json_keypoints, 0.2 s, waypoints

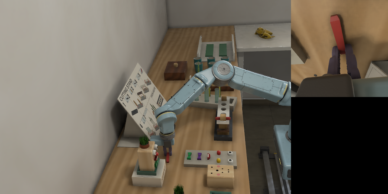R 670 185 12, 0 0 -100, 99 11 0, 11. Camera 439 1421 959, 22 -86 -46, -98 -19 -11
{"arm": {"points": [670.7, 185.1, 132.4, 655.0, 183.2, 12.5, 685.5, 186.7, 12.4]}}

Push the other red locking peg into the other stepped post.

{"arm": {"points": [668.6, 182.2, 145.4, 654.9, 181.1, 25.5, 681.3, 183.1, 25.4]}}
